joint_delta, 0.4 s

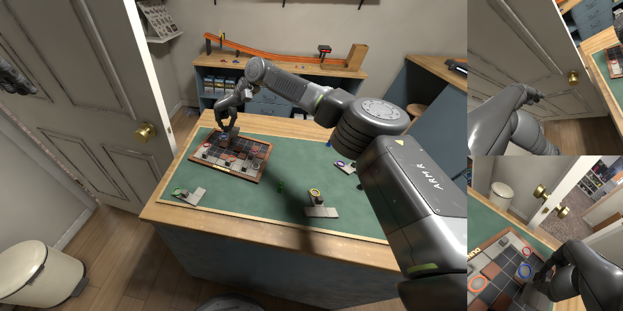R joints 99 17 -90 48 115 -64 -41, 650 -58 958, 0 -1 -100, 38 93 -1, 3, tips 15 33 124, 16 58 126, 6 45 63, -10 43 56, -22 42 51. L joints 120 65 -66 107 -92 103 -140, 427 324 1190, 0 0 -100, -100 0 0, 96, tips 15 12 123, 21 -106 124, 4 -106 125, -13 -107 122, -28 -104 102. Torso joints 239. Base. Camera 122 -11 1330, 70 -10 -70, -13 -99 1

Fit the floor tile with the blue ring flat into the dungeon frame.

R500505500505500500500497t502514496i502487496m500500500r500500500l500500500 L502497500502501502504500 B535596447
